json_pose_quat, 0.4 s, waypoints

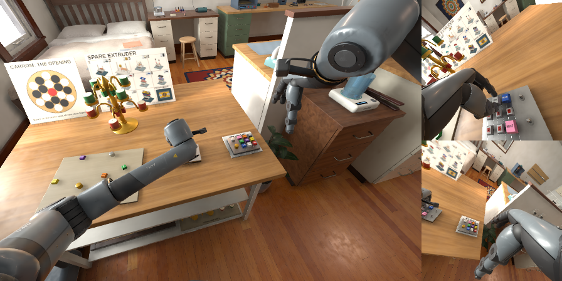R 493 -154 1142, 0 0 -100, 100 0 0, 96, tips 17 -13 122, 29 106 124, 6 107 125, -18 107 121. L 626 176 843, 5 0 -100, -85 -53 -4, 3, tips 16 -32 123, 25 -60 125, 6 -44 73, -13 -40 65. Camera 131 5 1404, 69 5 -72, 7 -100 0
{"right": {"position": [0.493, -0.154, 1.142], "rotation": [0.001, -0.707, -0.707, 0.000], "gripper": 0.096, "thumb": [0.017, -0.013, 0.122], "index": [0.029, 0.106, 0.124], "middle": [0.006, 0.107, 0.125], "ring": [-0.018, 0.107, 0.121]}, "left": {"position": [0.626, 0.176, 0.843], "rotation": [0.012, -0.875, 0.484, -0.020], "gripper": 0.003, "thumb": [0.016, -0.032, 0.123], "index": [0.025, -0.060, 0.125], "middle": [0.006, -0.044, 0.073], "ring": [-0.013, -0.040, 0.065]}}

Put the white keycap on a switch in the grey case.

{"left": {"position": [0.627, 0.176, 0.845], "rotation": [0.012, -0.876, 0.482, -0.020], "gripper": 0.007, "thumb": [0.016, -0.029, 0.124], "index": [0.025, -0.063, 0.125]}}
